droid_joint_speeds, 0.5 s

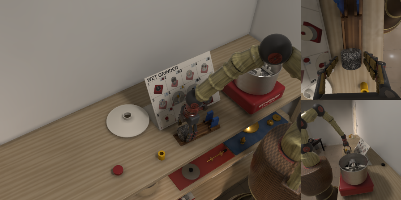R joints -26 9 42 96 -13 27 -33, 521 207 58, 14 -5 -99, -93 33 -15, 90. Torso joints 280. Base. Camera -35 1078 1360, 46 -51 -73, -74 -67 -1

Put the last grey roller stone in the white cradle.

[0.00, 0.03, 0.01, -0.02, 0.00, -0.01, 0.00, 0.68, 0.000, 0.000, 0.000, 0.000]
